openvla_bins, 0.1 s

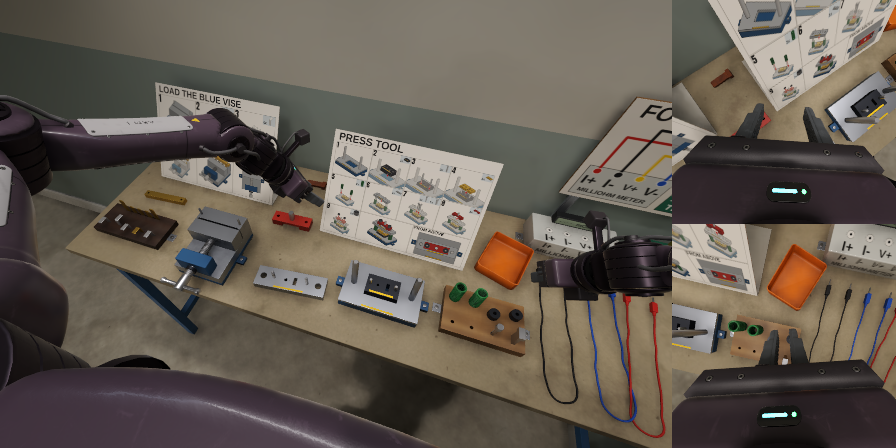R 422 109 638, 1 23 97, 100 2 -1, 15. L -59 -77 780, 47 28 84, 52 68 -52, 57. Base. Camera 1618, 0 -61 -80

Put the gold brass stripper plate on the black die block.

128 128 128 128 128 128 34 128 128 128 128 128 128 132 127 107 128
